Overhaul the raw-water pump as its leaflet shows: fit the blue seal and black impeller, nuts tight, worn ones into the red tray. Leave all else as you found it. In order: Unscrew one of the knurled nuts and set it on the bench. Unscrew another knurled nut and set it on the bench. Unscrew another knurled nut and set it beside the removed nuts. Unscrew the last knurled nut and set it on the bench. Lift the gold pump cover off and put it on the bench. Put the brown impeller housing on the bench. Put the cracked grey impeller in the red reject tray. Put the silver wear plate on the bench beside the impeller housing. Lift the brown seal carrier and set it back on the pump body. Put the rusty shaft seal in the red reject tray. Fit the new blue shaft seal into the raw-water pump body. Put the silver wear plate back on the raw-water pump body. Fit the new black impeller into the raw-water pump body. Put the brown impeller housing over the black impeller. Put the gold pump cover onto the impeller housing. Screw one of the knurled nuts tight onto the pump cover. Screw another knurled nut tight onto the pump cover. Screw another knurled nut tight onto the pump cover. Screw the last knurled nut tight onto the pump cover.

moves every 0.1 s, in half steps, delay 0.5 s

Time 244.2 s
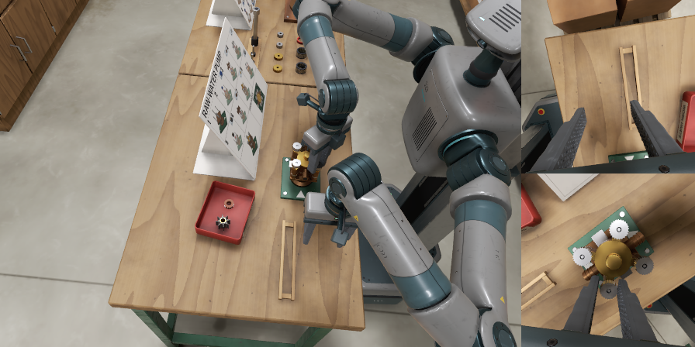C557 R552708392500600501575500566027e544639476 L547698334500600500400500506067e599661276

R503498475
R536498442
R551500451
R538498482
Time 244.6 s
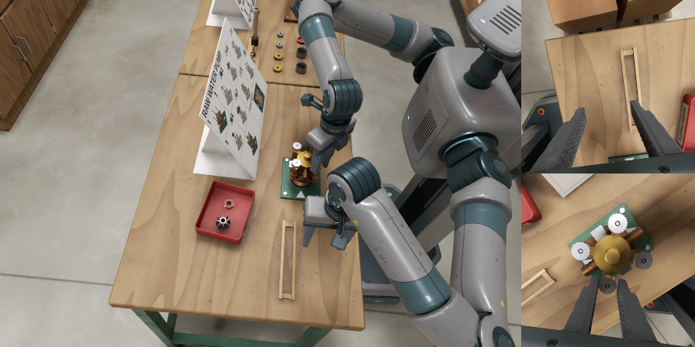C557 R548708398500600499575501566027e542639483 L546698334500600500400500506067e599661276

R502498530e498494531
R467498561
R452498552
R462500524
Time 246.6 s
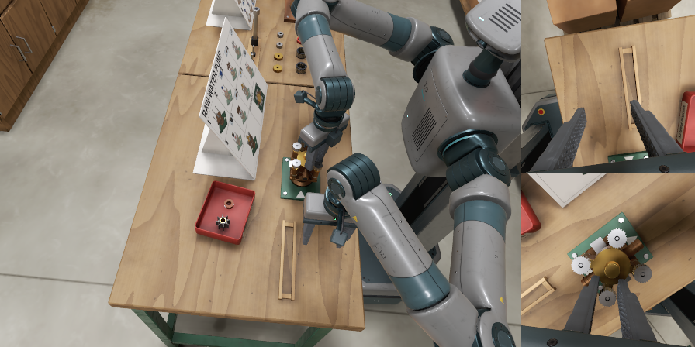C557 R550708395500600500575500566027e543640480 L547698334500600500400500506067e599661276

R503498501500500500473
hold
hold
hold
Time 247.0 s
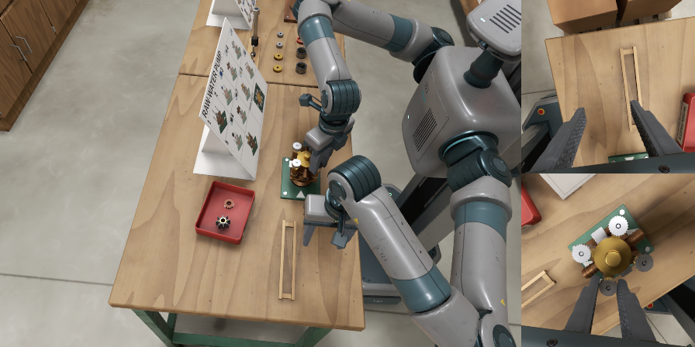C557 R550708395500600500575500566027e543639480 L546698334500600500400500506067e599661276

R503498501500508500500
R503498501500546500500e507482497
R503498501500592500500
R501498502500626500500
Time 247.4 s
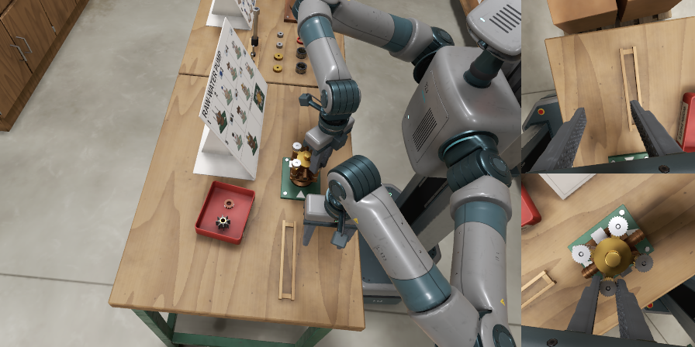C557 R550708395500600500575500566024e543639480 L547698334500600500400500506067e599661276

R501498502500642500500
R501498502500646500500e526450496
R501498502498640501500
R502498504499600503500
R503498503499556503500
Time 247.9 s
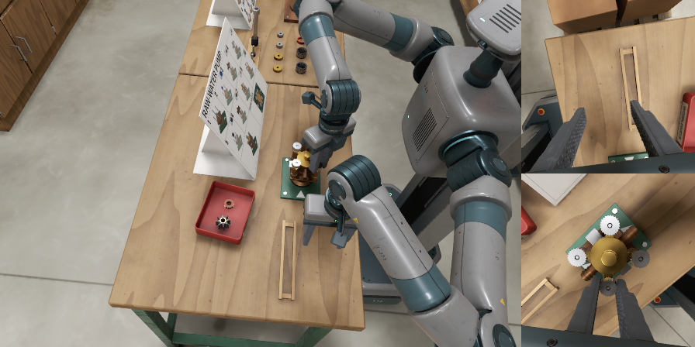C557 R550708395500600500591500541024e545635479 L547698334500600500400500506067e599661276

R503498501500522500500
hold
hold
hold
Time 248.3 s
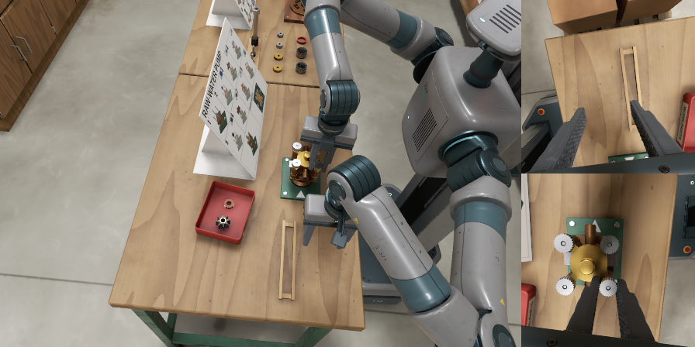C557 R550709394500600500593500464025e549627479 L547698334500600500400500506067e599661276

R503498501500536500500
R503498501500572500500
R503498503500602500500
R503496503498608501500
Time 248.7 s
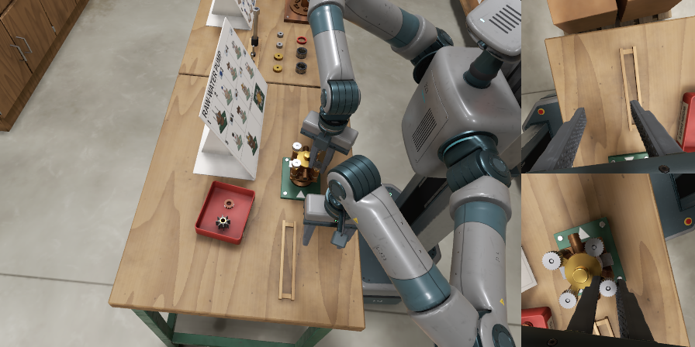C557 R550709395500600500586500450024e549626479 L546698334500600500400500506067e599661276

R503496503501580502500
hold
hold
hold
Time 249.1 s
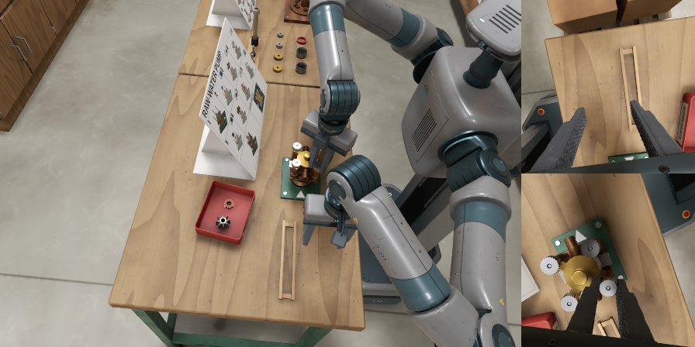C557 R550709395500600500567500426025e551623478 L546698334500600500400500506067e599661276

R501496502498504501500
hold
hold
hold
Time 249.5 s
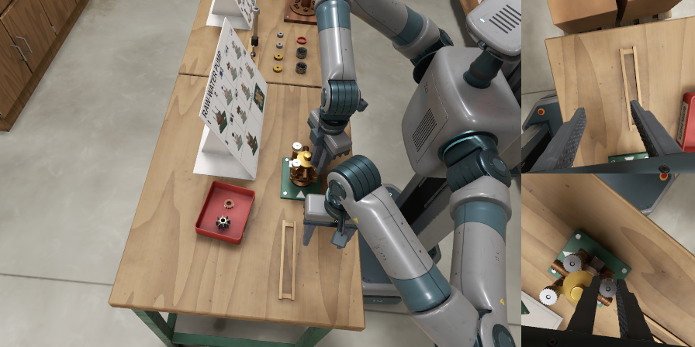C557 R550709395500600500540500408024e554619477 L547698334500600500400500506067e599661276

hold
hold
R500496500
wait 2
R500496500498538501500
R500496500498574501500e524466486
R501496502500604500500
R503496501500606500500
R503496501501578502500
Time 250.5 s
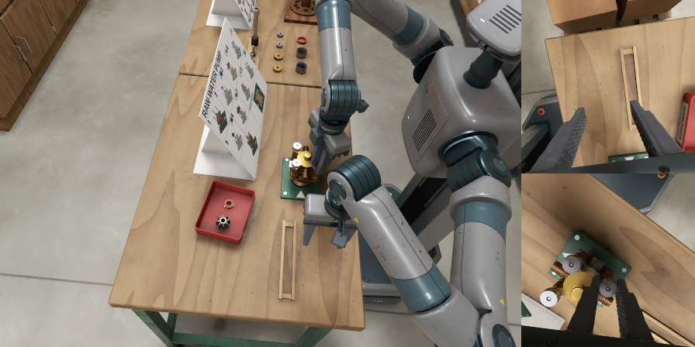C557 R550709395500600500538500408024e554619477 L547698334500600500400500506067e599661276

R503496501500544500500
R503496501500520500500
hold
hold
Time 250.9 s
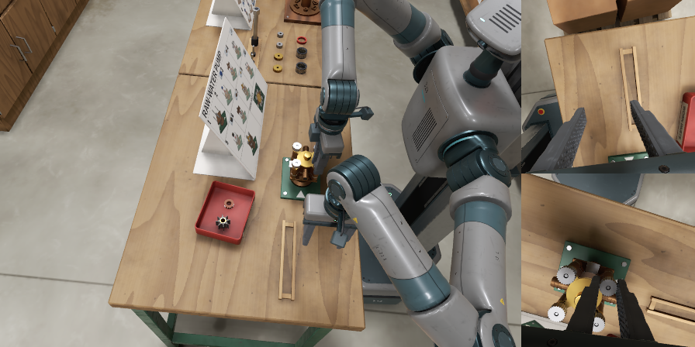C557 R550709395500600500492500400024e558613475 L546698334500600500400500506067e599661276

hold
R503496501500502500510
R503496501500502500507
hold
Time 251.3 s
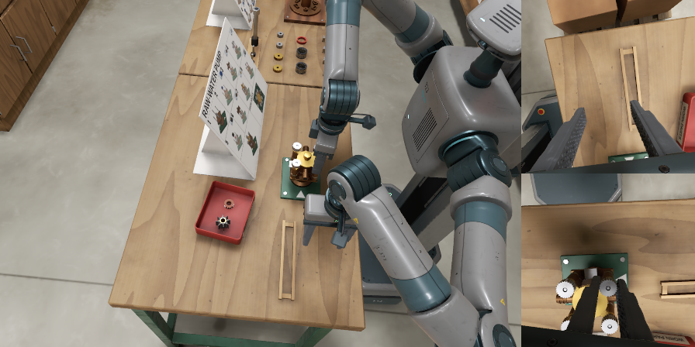C557 R550709395500600500474500403024e560611474 L546698334500600500400500506067e599661276

hold
R501484502
R502460504500496500500
R504434516500488500529
R512416538500478500500
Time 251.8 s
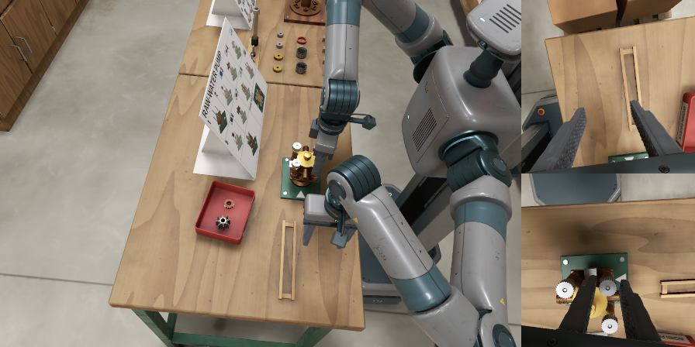C557 R550708394500600500474500404031e561611474 L547698334500600500400500506067e599661276

R520418570500468500500
R526428600500462500500
R532446619500460500500
R534458629500460500500
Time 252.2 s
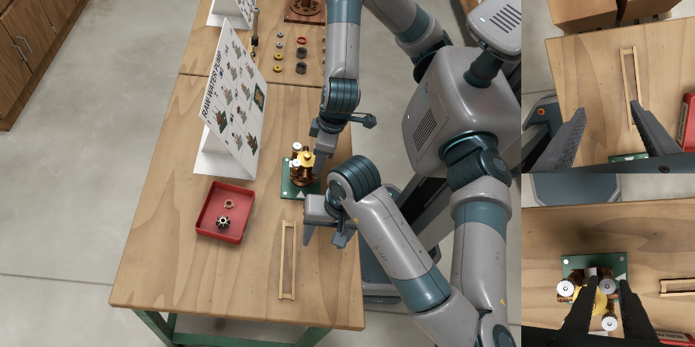C557 R550703395500600500476500403040e562609475 L546698334500600500400500506067e599661276

R535464631500460500500
R536468632502460499500
R534472622502460499500
R529476607502460499500e520516604
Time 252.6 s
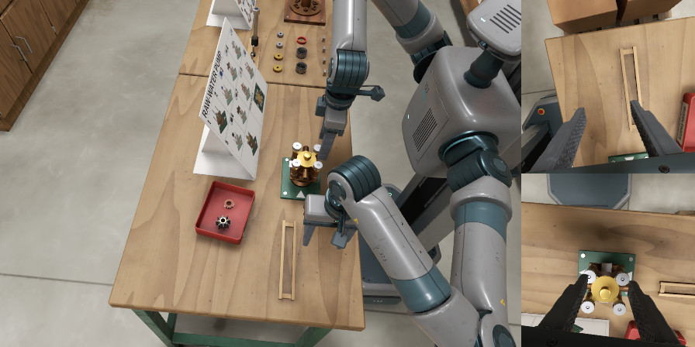C557 R553692406500600500492500400060e564605492 L547698334500600500400500506067e599661276

R522482580502466499500e514514576
R513490547
hold
hold
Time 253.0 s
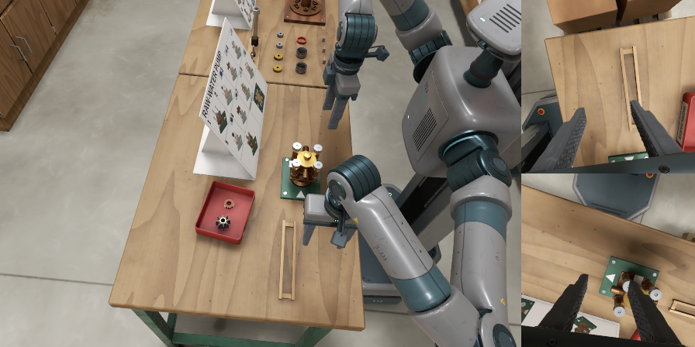C557 R558685430499600499518499402060e566605514 L547698334500600500400500506067e599661276

hold
hold
hold
hold
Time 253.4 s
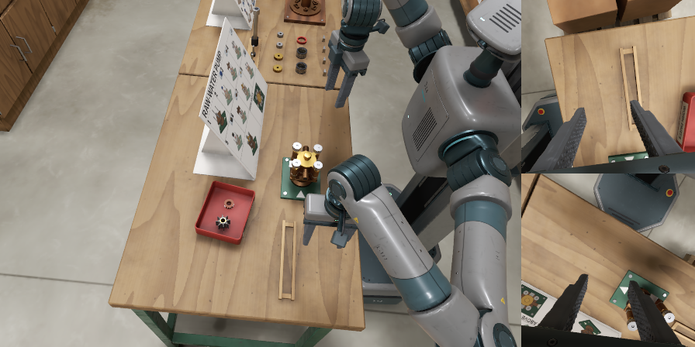C557 R561683440499600500532500405060e569607524 L547698334500600500400500506067e599661275

hold
R503500503
hold
hold
